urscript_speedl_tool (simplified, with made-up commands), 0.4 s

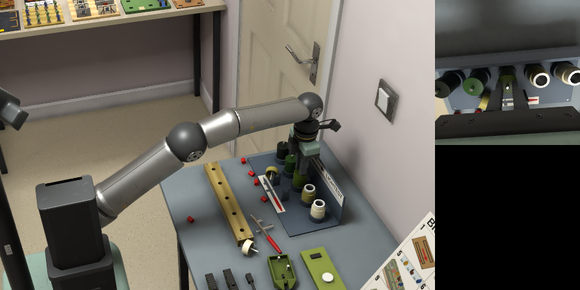R 255 1157 1305, 0 100 0, 30 0 -95, 16. Base. Camera 1241, 1 63 77, 100 -1 0

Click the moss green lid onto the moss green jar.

speedl(in_tool([0.000, -0.001, 0.033, 0.00, 0.00, 0.00]), a=5)
rq_move(219)
set_base([0.000, 0.000, 0.000])
